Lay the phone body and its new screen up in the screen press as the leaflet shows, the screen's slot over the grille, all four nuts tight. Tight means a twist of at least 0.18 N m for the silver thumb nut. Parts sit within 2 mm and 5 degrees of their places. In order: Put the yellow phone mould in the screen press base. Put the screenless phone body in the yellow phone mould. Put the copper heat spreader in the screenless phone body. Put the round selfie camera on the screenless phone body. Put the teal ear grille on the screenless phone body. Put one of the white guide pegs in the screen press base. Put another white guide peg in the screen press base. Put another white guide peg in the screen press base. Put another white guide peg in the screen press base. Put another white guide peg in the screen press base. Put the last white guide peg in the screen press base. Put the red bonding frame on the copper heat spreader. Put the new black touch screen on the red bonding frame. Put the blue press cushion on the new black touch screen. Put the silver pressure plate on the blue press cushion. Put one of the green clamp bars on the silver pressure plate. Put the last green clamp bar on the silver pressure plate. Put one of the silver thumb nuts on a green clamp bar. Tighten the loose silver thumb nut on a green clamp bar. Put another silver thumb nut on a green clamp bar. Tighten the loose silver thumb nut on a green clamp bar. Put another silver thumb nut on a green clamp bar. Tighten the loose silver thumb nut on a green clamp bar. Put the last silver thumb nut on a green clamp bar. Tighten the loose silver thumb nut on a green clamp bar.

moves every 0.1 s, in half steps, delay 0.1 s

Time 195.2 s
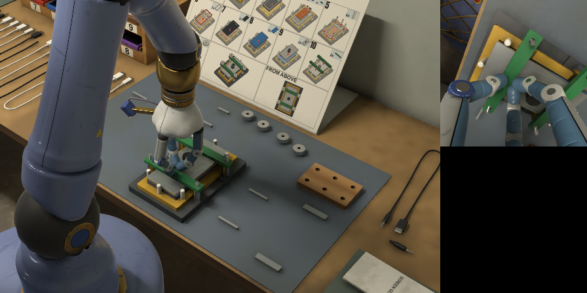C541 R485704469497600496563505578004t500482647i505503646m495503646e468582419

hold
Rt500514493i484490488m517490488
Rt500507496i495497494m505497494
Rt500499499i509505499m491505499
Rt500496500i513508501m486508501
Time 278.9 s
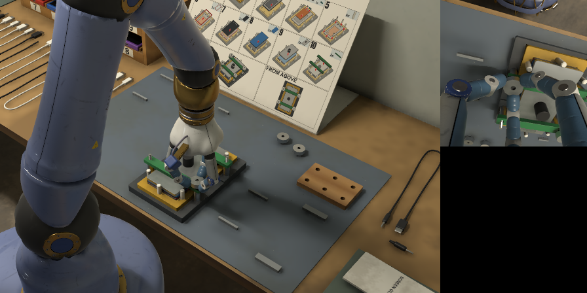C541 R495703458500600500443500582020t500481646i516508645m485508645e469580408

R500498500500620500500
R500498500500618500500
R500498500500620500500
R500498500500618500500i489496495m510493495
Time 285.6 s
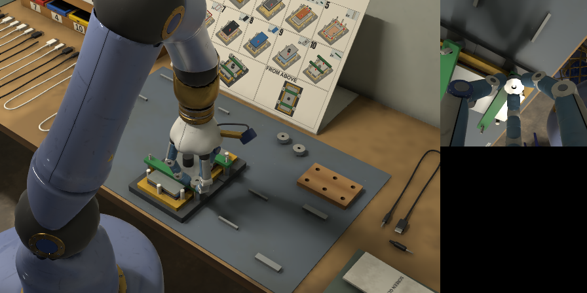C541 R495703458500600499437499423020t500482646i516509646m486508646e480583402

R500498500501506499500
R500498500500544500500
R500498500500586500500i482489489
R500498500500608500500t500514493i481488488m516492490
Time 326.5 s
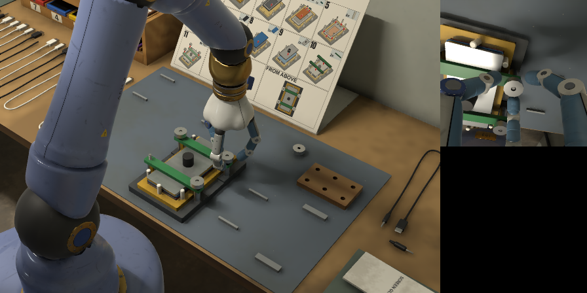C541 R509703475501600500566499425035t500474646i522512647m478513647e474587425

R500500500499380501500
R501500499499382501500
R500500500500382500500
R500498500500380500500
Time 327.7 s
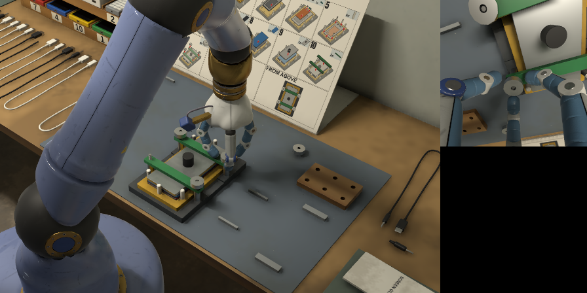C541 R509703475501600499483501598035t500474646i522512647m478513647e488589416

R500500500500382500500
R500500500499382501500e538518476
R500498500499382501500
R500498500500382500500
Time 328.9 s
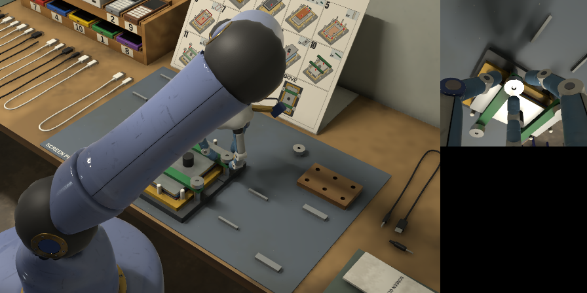C541 R509703475501600499443500418036t500474646i522512647m478513647e509603403

hold
Rt500501501i497499500m503498500
Rt500507501i493496500m507496500
Rt500511500i489494500m511494500
Rt500510500i493496500m507496500
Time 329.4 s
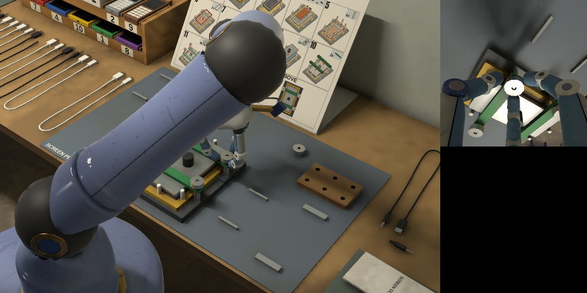C541 R509703475501600500444500417027t500478647i518510647m482510647e509603403

Rt500504497i493496496m507496496
Rt500509494i485491490m515491490
Rt500516489i476487483m523487483
Rt500518490i475487483m524486483
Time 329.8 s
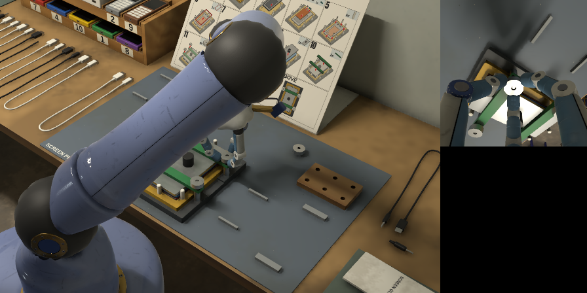C541 R509703475501600499444500417020t500482646i516509647m484509647e509603403

R500498500500508500500m524486483
R500498500500544500500
R500498500500586500500
R499498501500608500500
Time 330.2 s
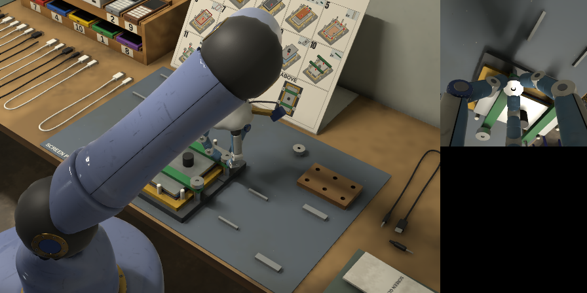C541 R509703475501600499427500431019t500483645i516508646m485509646e508602404

R499498501500610500500
R500498500500612500500e464474517
R500498500500612500500
R500498500500612500500
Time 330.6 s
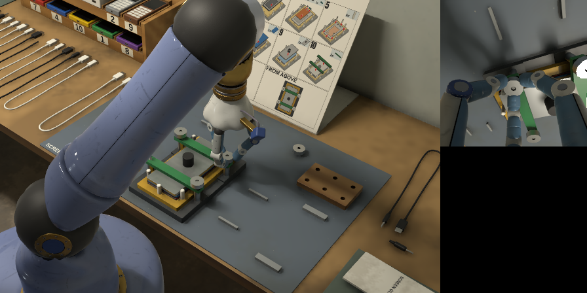C541 R509703475500600499400500505019t500483645i516507646m485509646e500596408

R501498501500610500500i475490484
R500498500500610500500
R500498500500610500500e471486516
R501498501499612499500
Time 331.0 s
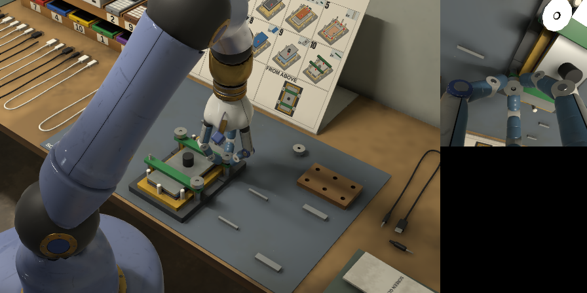C541 R509703475500600499435501576019t500483645i516508646m485509646e493592412

R501498501499612499500
R500498500501612499500
R500498500501610499500
R500498500500612500500
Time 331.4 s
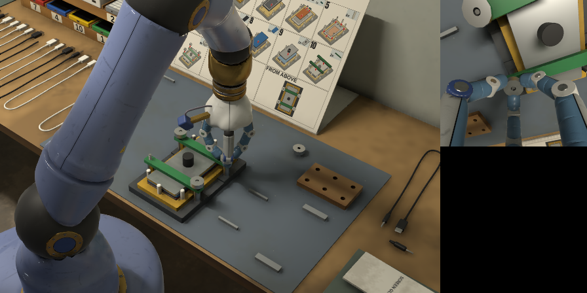C541 R509703475501600500510500599019t500483645i516508646m485509646e487589416

R501498501500612500500e483494514
R500498500500612500500
R501498499500610500500
R500498500500604500500i475490484m523485484
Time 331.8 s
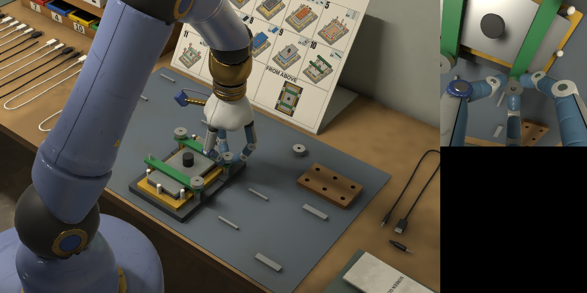C541 R509703475500600499573500569019t500483645i515508646m485509646e483588419

R500498500501598499500
R500498500501588499500t500515492i478490487m519484486
R499498501500576500500t500518490i477487485m520483484
R499498501500566500500m520482484
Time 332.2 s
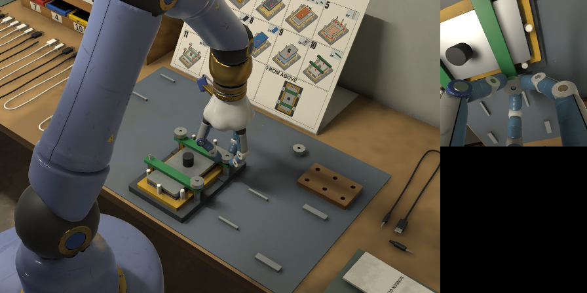C541 R509703475501600500600499498018t500482645i514509645m487511645e479587422

R499498501500560500500
R499498501500556500500i476489485m518480484
R501498501499550499500
R501498501499544499500t500518491i475490485m517477485
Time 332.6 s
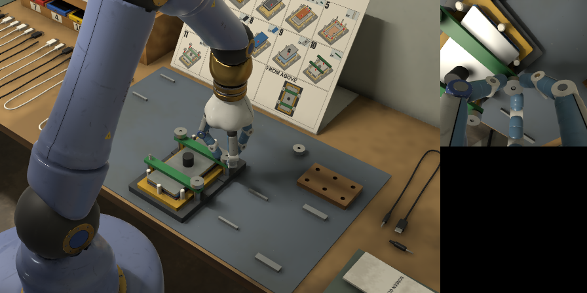C541 R509703475500600499590500457019t500482645i515507645m489512645e476587424

R500498503500542500500
R500498503501538499500i475492485m515476485e499500499
R500498500500536500500
R496498498500532500500t500519490i478495487m516473483
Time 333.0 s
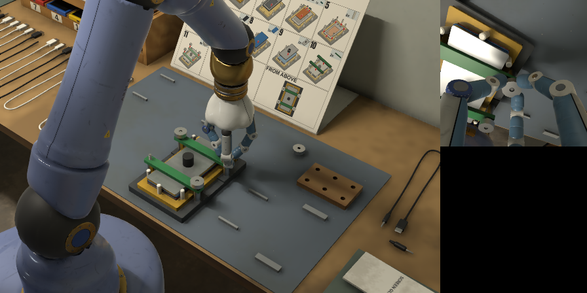C541 R510703476501600500574499433017t500482646i513505644m488513646e475587425

R496498498500530500500
R496498498500526500500i478498488m515471482
R496498498500522500500
R496498498500514500500i476500488m516472482
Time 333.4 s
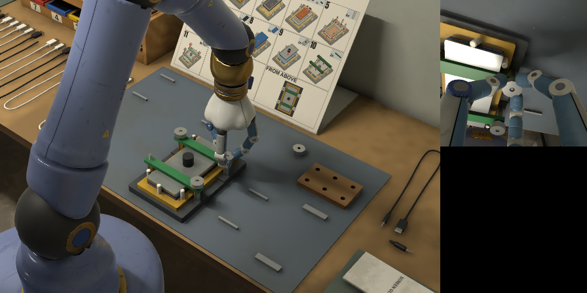C541 R510703475500600500559499419018t500483645i515503644m485510646e475587425

hold
R499498499500502500500i474501487
hold
Rt500514493i481497490m518484487
Rt500505498i493500498m506493497
Rt500499500i500501500m499500500
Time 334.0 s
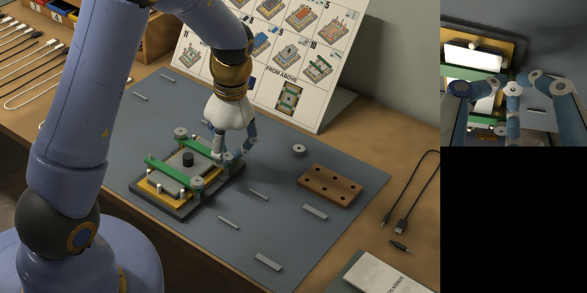C541 R509703475501600500556499417018t500483645i515503645m484509646e474587425

Rt500499500i500501500
Rt500498500i501502500m498500500
Rt500498500m498500500
Rt500495500i504505500m496502500
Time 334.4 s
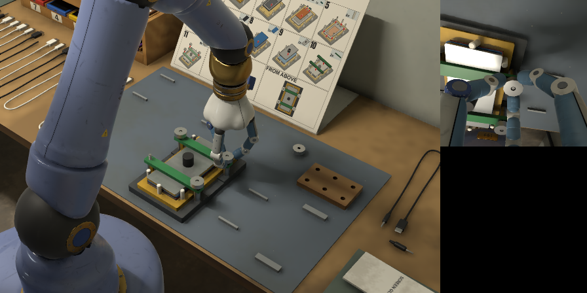C541 R509703475501600500556499417024t500480646i518504645m482510646e474586425

Ri505507500m496502500
Rt500496501i504507501m497502500
hold
R500498500i500502501m499501500
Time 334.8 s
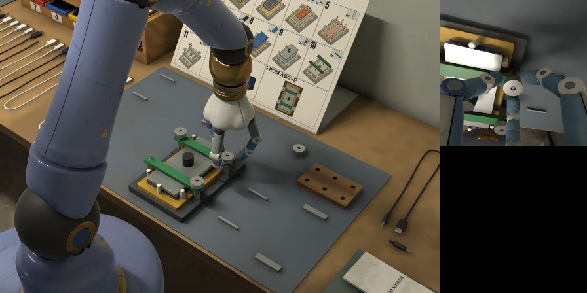C541 R509703475501600500555499417034t500475646i522511646m478512646e474586425

R500488500
R500476500i500501500
R500472500
R500478500
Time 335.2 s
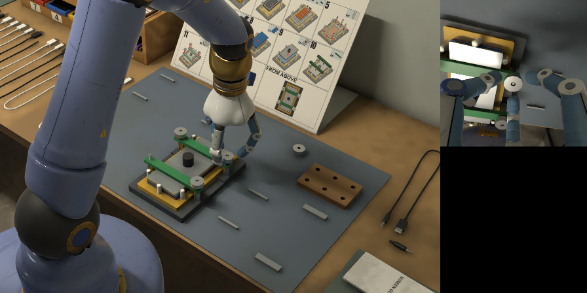C541 R509700475501600500555499417036t500474647i522513646m477513647e473586424

R500486500
hold
hold
hold
R500504500500486500500
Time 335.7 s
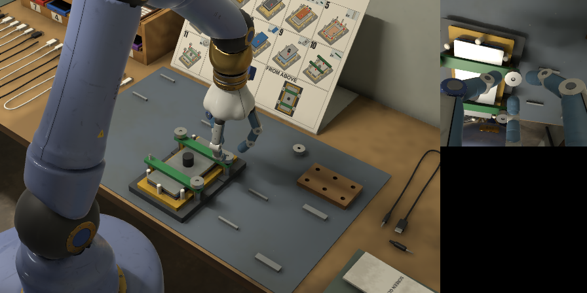C541 R509697475501600500555499417036t500474647i523513646m477513647e472585422

R500506500500472500500
R500508500500464500500
R499510501500458500500
R499512501500456500500
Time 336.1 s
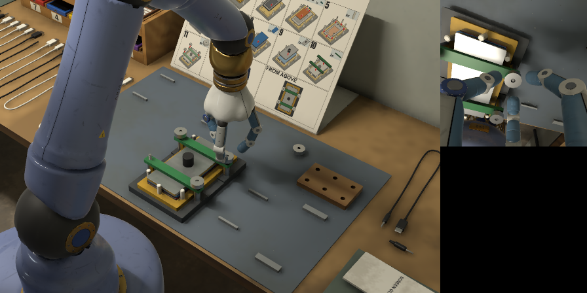C541 R509699475501600500568499427036t500474647i523513646m477513647e473585423

R500514500500460500500
R500514500500476500500
R500514500
R500510500500498500500
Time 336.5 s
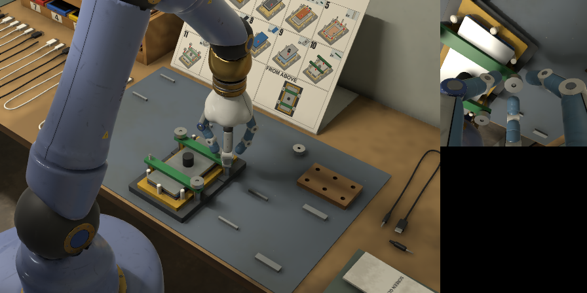C541 R509701475501600500585499448036t500474647i523513646m477513647e475586423

hold
hold
hold
Rt500506500i496497500m505498500
Rt500512500i491495500m510495500
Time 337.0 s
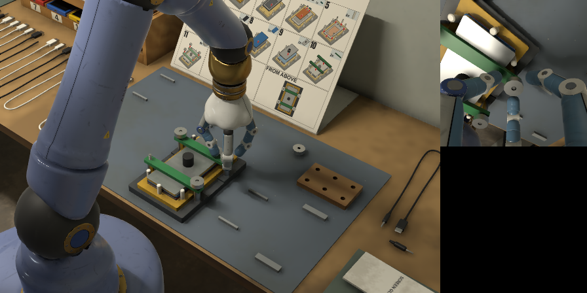C541 R509703475501600500586499448036t500475647i523513646m478513647e476587424

Rt500512500i490494500m510494500
Rt500503500i491495500m505497500
Rt500504498i499499499m503498498
Rt500514493i486492492m516490491
Rt500525486i474486481m528484480
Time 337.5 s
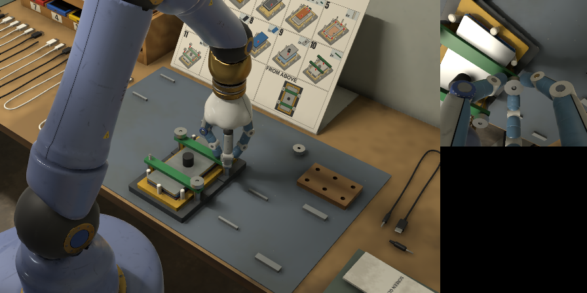C541 R509703475501600500586499448022t500482648i516509648m483510648e475586424

Rt500530481i467481473m535480472
R503498500500504500500
R503498500500512500500
R503498500500520500500i468482474
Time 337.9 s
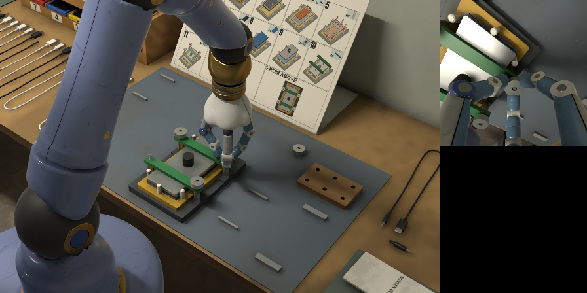C541 R509703475500600499585499447018t500484647i515508646m485509646e476587424

R503498500500528500500
R501498499500532500500
R501498499500534500500
R501498499501534499500i467486475m532477473
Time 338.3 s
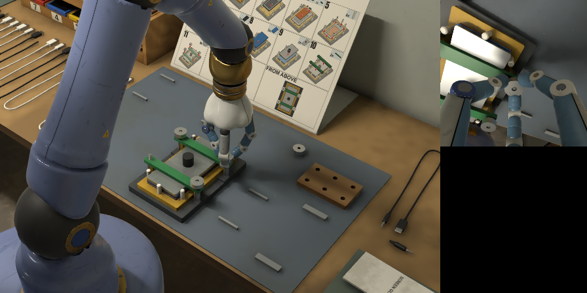C541 R509703476500600499574500433017t500484646i515506645m486511646e475587425

R501498499501532499500
R501498499500528500500t500527483i466489476m530475473
R501498499500526500500
R501498499499524499500i464492475m528473473
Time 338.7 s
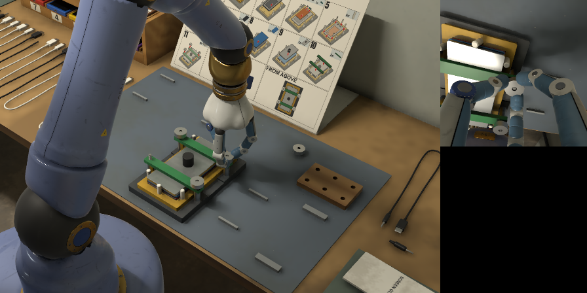C541 R509703476500600500557500418017t500485646i516503645m488513646e474587425

R501496499499522499500i464493476m527471473
R501496499500516500500
Ri463495476m526469473
hold
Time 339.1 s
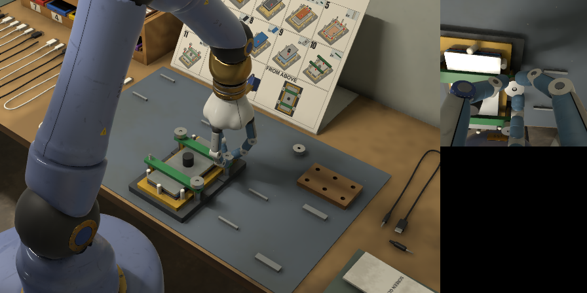C541 R509703476500600499546499411017t500485646i516502645m488514646e473587426

Ri463497476m525468473
hold
Rt500515493i479498490m515481489
Rt500501500i500499500m501500500
Rt500499500i501500500m499500500
Rt500499499i501501499m499500499
Rt500499499i500502499m498500499
